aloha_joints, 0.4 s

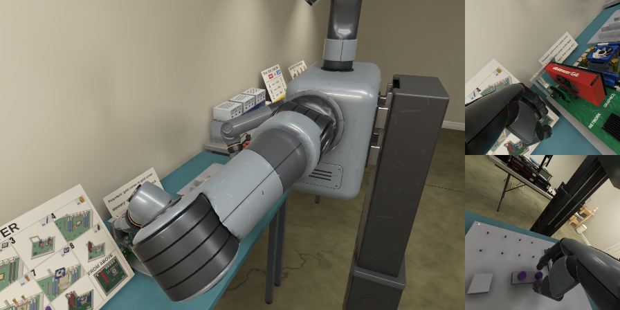R joints 23 66 -47 95 99 -88 -121, 386 -342 25, 0 0 -100, -81 58 0, 9, tips 17 28 124, 25 64 125, 6 44 75, -13 40 67. L joints 17 87 -57 132 21 -38 63, 456 241 129, 0 0 -100, -95 31 0, 20, tips 16 -29 123, 25 -65 125, 6 -65 125, -13 -41 67. Torso joints 778. Base. Camera -33 741 702, 37 -83 -43, -91 -41 0
[0.289, 1.516, -0.996, 2.299, 0.359, -0.660, 1.105, 0.20, 0.016, -0.029, 0.123, 0.025, -0.065, 0.125, 0.006, -0.065, 0.125, -0.013, -0.041, 0.067, 0.402, 1.154, -0.828, 1.657, 1.724, -1.531, -2.119, 0.10, 0.017, 0.028, 0.124, 0.025, 0.064, 0.125, 0.006, 0.044, 0.075, -0.013, 0.040, 0.067, 0.778, 0.000, 0.000, 0.000]

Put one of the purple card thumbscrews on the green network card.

[0.290, 1.516, -0.996, 2.299, 0.359, -0.660, 1.105, 0.20, 0.016, -0.028, 0.123, 0.025, -0.065, 0.125, 0.006, -0.065, 0.125, -0.013, -0.041, 0.067, 0.402, 1.155, -0.828, 1.657, 1.724, -1.531, -2.119, 0.00, 0.017, 0.036, 0.124, 0.024, 0.055, 0.125, 0.006, 0.044, 0.075, -0.013, 0.041, 0.067, 0.778, 0.000, 0.000, 0.000]
